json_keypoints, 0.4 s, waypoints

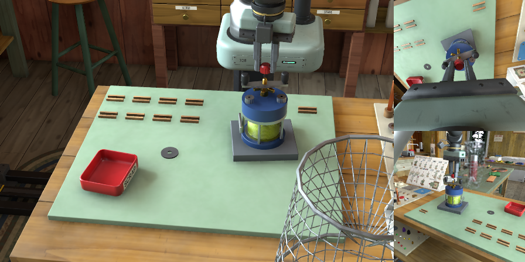R 577 56 217, 0 0 -100, 14 99 0, 23. Base. Camera 1685 81 855, -79 -13 -59, -14 99 -3
{"arm": {"points": [576.8, 56.1, 337.0, 573.7, 34.9, 217.0, 579.8, 77.4, 217.0]}, "base": [0.0, 0.0, 0.000]}

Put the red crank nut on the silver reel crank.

{"arm": {"points": [576.7, 56.1, 312.4, 576.1, 37.4, 192.4, 576.9, 74.4, 192.4]}}
